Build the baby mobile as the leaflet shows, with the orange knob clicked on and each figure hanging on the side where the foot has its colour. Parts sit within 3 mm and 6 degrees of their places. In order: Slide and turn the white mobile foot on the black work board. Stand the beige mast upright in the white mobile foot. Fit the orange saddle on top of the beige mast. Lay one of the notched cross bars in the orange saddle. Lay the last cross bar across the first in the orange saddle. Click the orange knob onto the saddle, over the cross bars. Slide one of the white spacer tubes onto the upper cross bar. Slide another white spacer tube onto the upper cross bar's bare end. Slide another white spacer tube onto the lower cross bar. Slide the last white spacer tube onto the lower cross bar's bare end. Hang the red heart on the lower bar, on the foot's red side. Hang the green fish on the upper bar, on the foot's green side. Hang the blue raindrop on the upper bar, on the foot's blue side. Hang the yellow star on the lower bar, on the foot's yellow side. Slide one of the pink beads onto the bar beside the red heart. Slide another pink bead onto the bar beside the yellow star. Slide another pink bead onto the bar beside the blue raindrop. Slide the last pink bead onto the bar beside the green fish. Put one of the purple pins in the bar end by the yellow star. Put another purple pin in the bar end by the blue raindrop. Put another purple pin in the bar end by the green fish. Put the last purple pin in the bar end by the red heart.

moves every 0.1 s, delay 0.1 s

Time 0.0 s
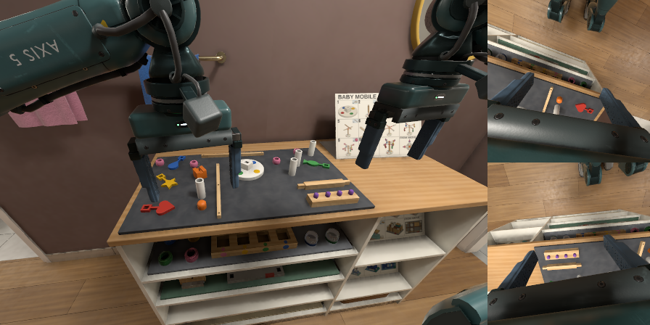C532 R567543324500600501403500474110e621522283 L483547306500600499403500474110e414516285 E485532

hold
R500497500 L500497500
R500490500e500491500 L500490500e500491500
R500482500e500482500 L500482500e500482500
R500478500e500478500 L500478500e500478500
R500479500e500479500 L500479500e500479500
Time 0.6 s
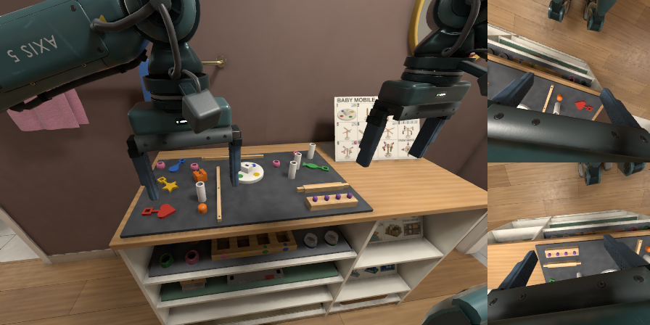C532 R567542324500600501403500474110e621523284 L483546306500600500403500474110e414516285 E485532

R500483500e501481499 L500484500e499481500
R500492500 L500492500
R500498500
hold
hold
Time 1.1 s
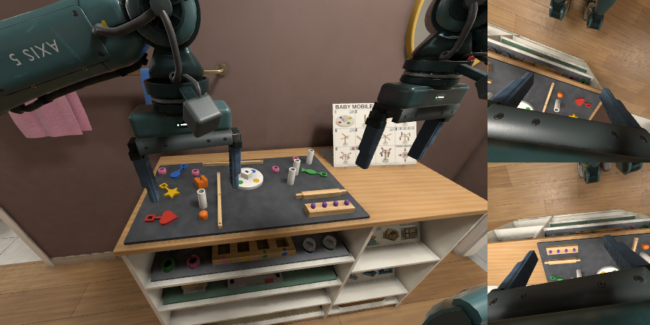C532 R567543324500600500403500474110e621522283 L483547306500600499403500474110e414515285 E485532

hold
R498499501500507500500 L493498499500493500500e493492494
R496498503499516500500 L484497498500484500500e484484486
R493497504499524500500 L475496497499476499500e477478477
R491497505499530500500 L469495497499470499500e474483475
R491496505499533500500 L466494496499467499500e473491476
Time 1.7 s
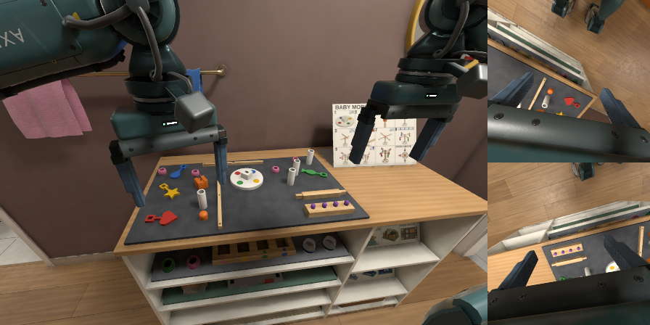C532 R565543325500600500400500496110e620520284 L477546306501600499411500454110e408510279 E485532

R491496505499534500500 L466494496499466499500
R490496506499534500500 L465494497499466499500
R490497506499534500500 L465494496499466499500
R490497506499535501500 L465494497499465499500
R490496506499535501500e494490501 L466494497500466499500e480498474
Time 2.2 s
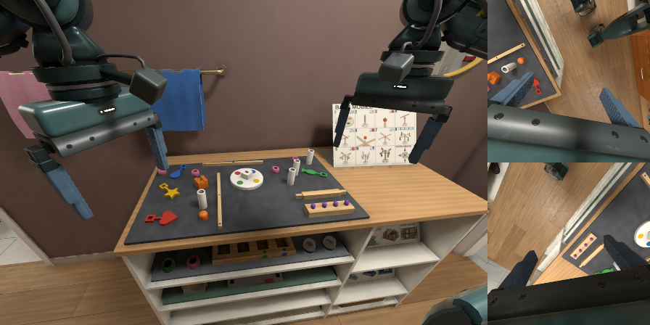C532 R561541328499600498414500552110e616515287 L459543304503600499452500412110e393508266 E485532

R491496506499535501500e494488501 L466495496500466500500e482498473
R491496506500534501500e494490501 L466495496500466499500e483501475
R490496506500534501500 L465494497500466499500e484502476
R490496506500534501500 L465494497500466499500e486502476
R490496506500534501500 L465495497500466499500
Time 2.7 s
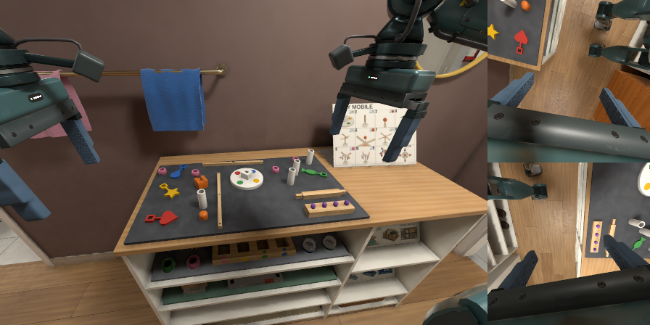C532 R555538331495600499471500596110e612510288 L438540302506600501523500403110e383508252 E485532

R490496506500534501500 L465495497500466500500
R491496507500534501500 L465494498501466500500
R491497507500535501500 L465494497501466500500
R491497506501534501500e493488498 L466495497501467499500
R491496506501532501500 L467495497501468499500
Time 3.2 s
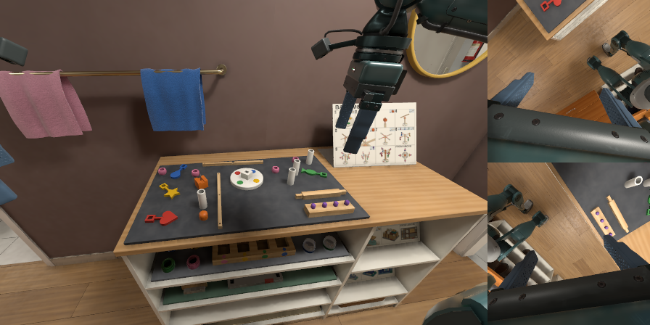C532 R549536335493600502536500593110e609505289 L419537301505600506578500437110e377510240 E485532

R493497505501525501500e494495502 L474496497500475500500
R496499504500518500500e497501505 L482497499500482501500e499499491
R499500503500509500500e499502504 L491498500500491501500
hold
L500500500500500500500
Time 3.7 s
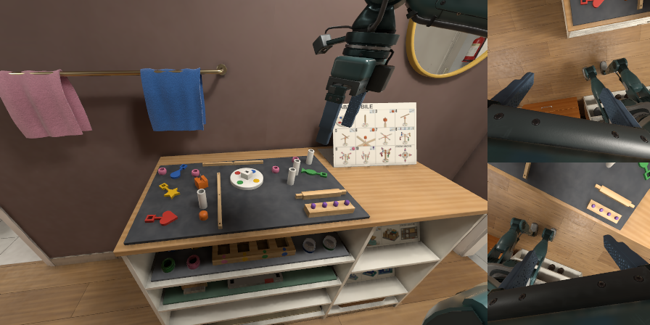C532 R546535337494600506570500571110e606502290 L407535300502600508596500473110e375511234 E485532

R500500500500500500500
hold
B501502495
B503505485
B506509475
R499500500 L500501500 B508512466
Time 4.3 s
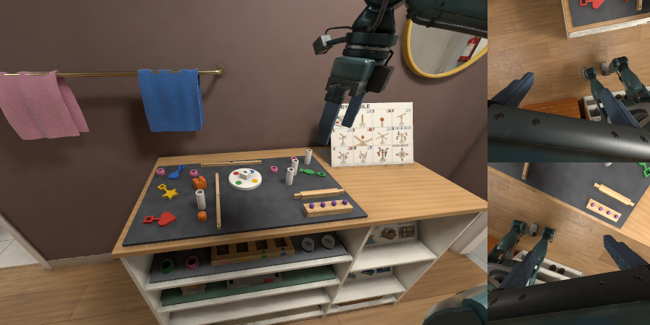C532 R546535337494600506571500571110e606503290 L407535300502600509597500474110e375511234 E485532

B511515456
B513518448
B514520441
B516522434
B517524430
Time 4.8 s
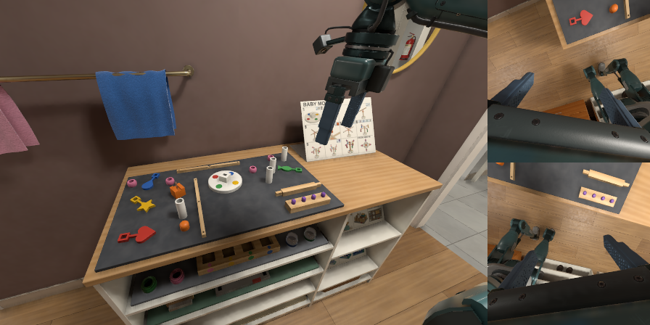C532 R546535337494600506571500571110e606502288 L407535300502600508597500474110e373511238 E485532

B518525426
B519526423
B520526421
B520526423
B519525425
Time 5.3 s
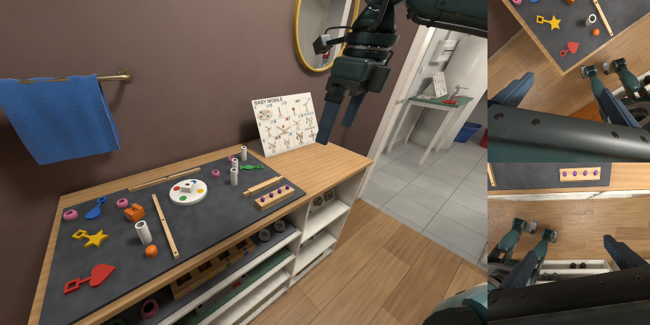C532 R546535337494600506571500571110e606503290 L407535300502600508597500474110e375511234 E485532

B518524427
B517523430
B515522436
B513519444
B512517450
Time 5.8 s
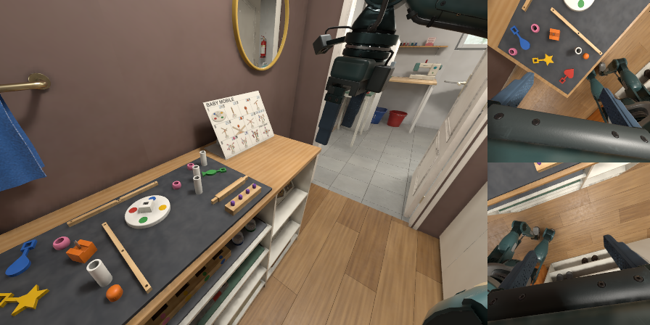C532 R546535337494600506571500571110e606502290 L407535300502600508597500474110e375511234 E485532

B510514459
B507511469
B505507479
B503503489
hold
